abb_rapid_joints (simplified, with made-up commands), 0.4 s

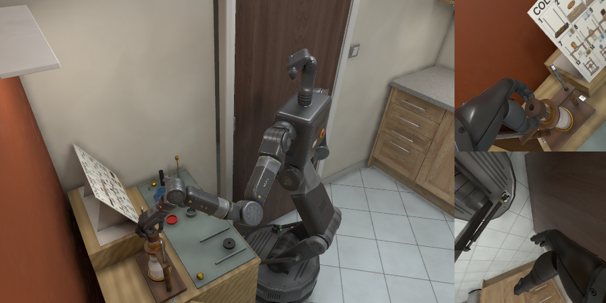R joints -15 8 -30 100 -16 -115 21, 91 -196 717, -81 -41 -42, 54 -26 -80, 96, tips 15 -12 123, 21 106 124, 4 106 125, -13 107 122, -28 104 102. L joints -11 56 58 87 40 -87 8, 260 749 1058, 0 0 -100, -66 -75 0, 38, tips 15 -20 124, 24 -73 126, 6 -74 125, -10 -43 56, -22 -41 51. Torso joints 383. Base. Camera -422 1314 2055, 42 -68 -59, -85 -53 0
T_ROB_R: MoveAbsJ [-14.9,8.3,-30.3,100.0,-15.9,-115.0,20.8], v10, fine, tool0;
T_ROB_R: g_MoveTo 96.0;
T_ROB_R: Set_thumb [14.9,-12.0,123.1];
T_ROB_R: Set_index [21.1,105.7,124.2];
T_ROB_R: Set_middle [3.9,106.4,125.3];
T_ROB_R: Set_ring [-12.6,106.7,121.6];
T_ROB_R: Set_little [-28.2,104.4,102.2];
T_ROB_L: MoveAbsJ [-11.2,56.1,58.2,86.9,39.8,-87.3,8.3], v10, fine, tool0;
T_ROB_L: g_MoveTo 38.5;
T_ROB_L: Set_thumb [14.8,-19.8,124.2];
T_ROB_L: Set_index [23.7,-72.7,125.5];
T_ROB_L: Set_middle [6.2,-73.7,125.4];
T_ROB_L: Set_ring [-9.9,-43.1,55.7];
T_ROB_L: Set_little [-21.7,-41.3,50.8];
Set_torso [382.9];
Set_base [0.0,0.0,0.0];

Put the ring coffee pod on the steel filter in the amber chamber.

T_ROB_L: MoveAbsJ [-11.0,56.2,57.8,87.0,39.7,-87.3,8.6], v10, fine, tool0;
T_ROB_L: g_MoveTo 24.0;
T_ROB_L: Set_thumb [15.6,-31.6,122.1];
T_ROB_L: Set_index [22.9,-67.3,124.3];
T_ROB_L: Set_middle [6.1,-68.4,123.7];
T_ROB_L: Set_ring [-10.0,-43.4,55.5];
T_ROB_L: Set_little [-21.3,-41.3,50.8];
